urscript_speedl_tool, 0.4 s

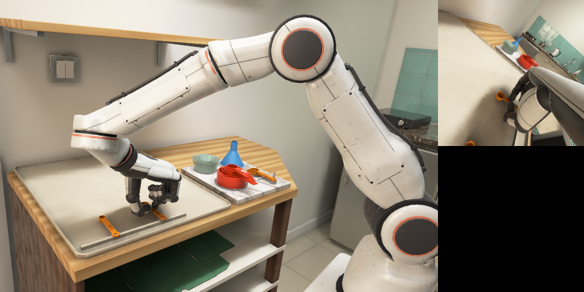R -130 434 780, 9 99 10, 66 -13 74, 0, tips 25 52 154, 26 79 156, 9 63 94, -14 58 84, -31 58 76. Base. Camera 1328, 3 30 95, 100 -9 0

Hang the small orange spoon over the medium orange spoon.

speedl(in_tool([-0.014, 0.140, -0.148, 0.00, 0.00, 0.00]), a=5)
rq_move(255)
set_thumb([0.000, 0.000, 0.000])
set_index([0.000, 0.000, 0.000])
set_middle([0.000, 0.000, 0.000])
set_ring([0.000, 0.000, 0.000])
set_little([0.000, 0.000, 0.000])
set_base([0.000, 0.000, 0.000])
